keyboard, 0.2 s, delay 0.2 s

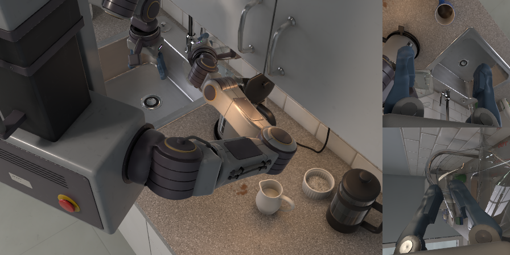R 46 785 991, 7 21 97, 44 87 -22, 9. L -100 714 798, 0 100 0, -90 0 44, 72. Base. Camera 1152, 0 76 65, 100 0 0

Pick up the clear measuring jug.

R> d2 r1 j1 x9
